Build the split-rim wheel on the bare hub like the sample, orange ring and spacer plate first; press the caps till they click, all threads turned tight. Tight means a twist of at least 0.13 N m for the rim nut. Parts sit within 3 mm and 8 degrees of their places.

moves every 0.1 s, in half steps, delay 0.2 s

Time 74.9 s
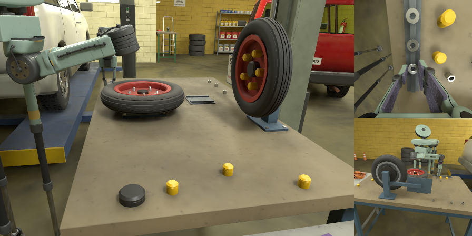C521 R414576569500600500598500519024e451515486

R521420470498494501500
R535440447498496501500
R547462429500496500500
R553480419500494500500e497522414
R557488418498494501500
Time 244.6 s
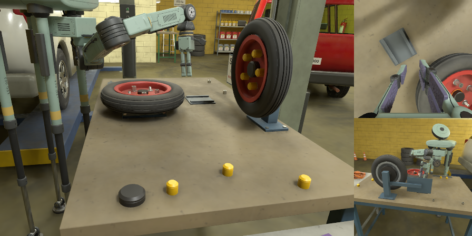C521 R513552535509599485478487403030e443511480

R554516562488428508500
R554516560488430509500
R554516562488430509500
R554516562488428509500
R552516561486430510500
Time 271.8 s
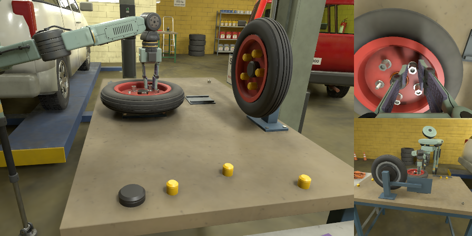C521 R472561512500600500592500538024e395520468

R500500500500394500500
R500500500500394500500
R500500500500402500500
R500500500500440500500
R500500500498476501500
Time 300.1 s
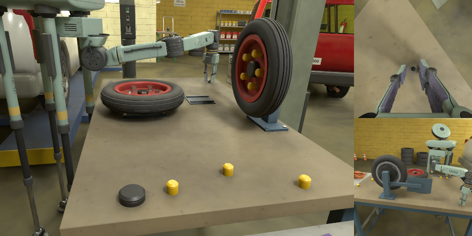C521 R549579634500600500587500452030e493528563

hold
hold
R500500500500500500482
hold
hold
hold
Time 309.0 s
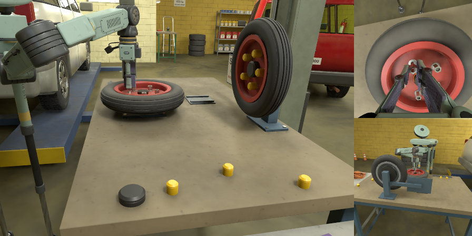C521 R454556492500600500497500600016e416514412

R500514500
R500514500
R500514500
hold
hold
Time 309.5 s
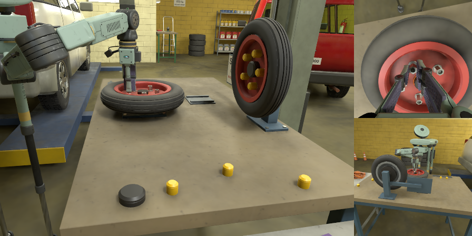C521 R454560491500600500497500600016e416516411

R500502500500542500500
R500502500500586500500
R500502500500600500500
R501502502500604500500
R501502502500602500500e491486498
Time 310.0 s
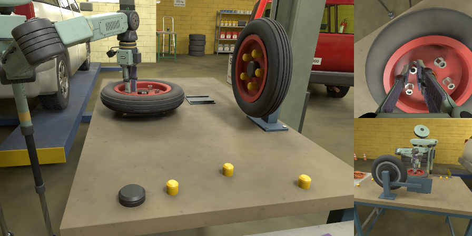C521 R454561491500600500537500593016e414513411

R501502502502602499500e498500499
R501502502500602500500e502504499
R501502502500604500500e500500500
R501502502502602499500e502506499
R501502502502602499500e500500500
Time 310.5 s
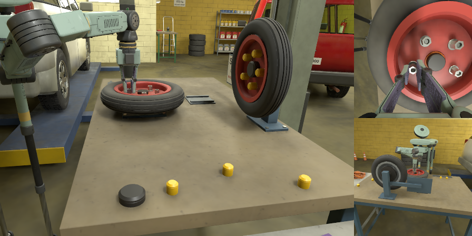C521 R454561491500600500598500522016e412508412

R503502503500602500500e502502499
R503502503500604500500e500498500
R502502501502604499500e499504498
R502502501502604499500e498498501
R502502501500604500500e502504499
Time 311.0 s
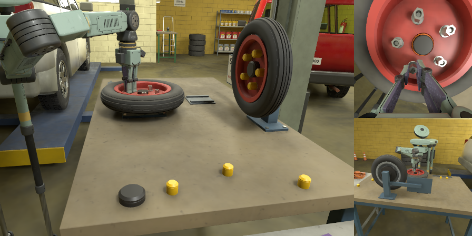C521 R453561491500600500573500432016e412508412

R502502501500602500500e506512500
R502502501500600500500e504506499
R502502501500604500500e502504499
R504502501500602500500e500500500
R504502501500604500500e502504499
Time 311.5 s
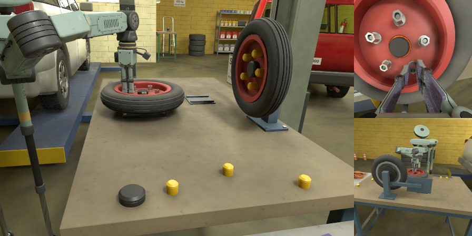C521 R453561492500600500476500403016e412509411

R502502499500602500500e500500500
R502502499500602500500e500500500
R502502499500604500500e500498500
R502502499500598500500
R502502499500558500500
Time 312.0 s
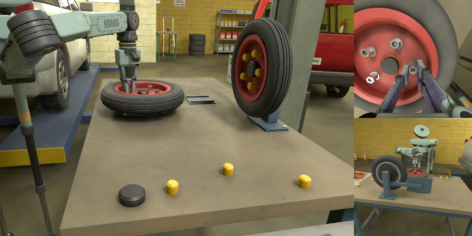C521 R453561492500600500410500456016e412509411

R502502499500520500500
R502502499500504500500
hold
hold
R502502499500498500510
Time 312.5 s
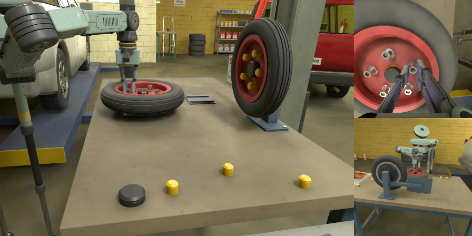C521 R454561492500600500400500492016e411506412

R502502499500498500509
hold
hold
R500500500500492500500
R500500500500456500500e511526495
R500500500500416500500
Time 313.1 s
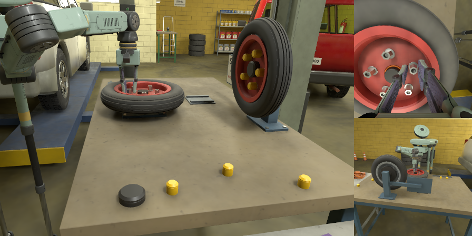C521 R454561492500600500400500491025e411506412

R500500500500396500500
R500500500499392498500
R500500500499392498500
R500500500500394500500e508520500
R498500501500394500500e504510501
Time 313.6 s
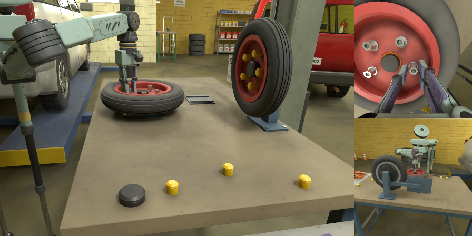C521 R454561492500600501432501427025e415515411

R498500501500394500500e498494501
R500500500500392500500
R500500500500392500500e498494501
R500500500500394500500
R500498500499392498500e498496501
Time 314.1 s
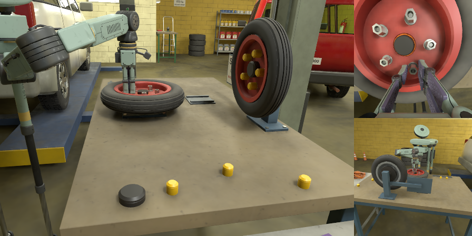C521 R454561491500600500526500403025e416518411

R500500500500392500500e500500500
R500500500500396500500e498494501
R501500502500396500500e500498500
R500500500499392498500e498496499
R500500500500394500500e499500498
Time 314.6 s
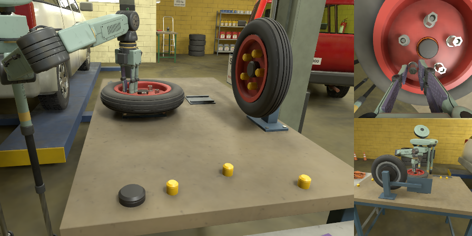C521 R454561492500600500595500469025e416518411

R499500498500394500500e502508499
R500500500500394500500e500502500
R500500500500392500500e500500500
R500500500500394500500e498494501
R500500500500392500500e500500500
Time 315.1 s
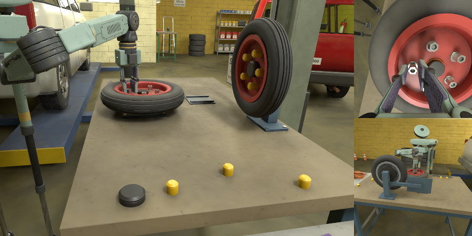C521 R454561492500600500570500572025e416518411

R500500500500394500500e498496499
R500500500500396500500e500500500
R500500500499394498500e498496501
R501500502500400500500
R500500500500436500500
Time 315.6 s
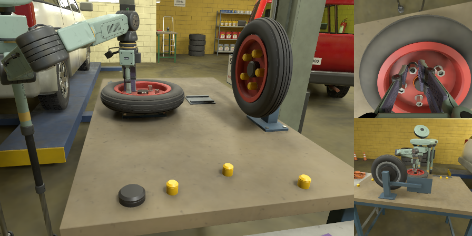C521 R454561491500600500486500599025e416517411

R500500500
R499500498500498500500
hold
R500500500500500500487
hold
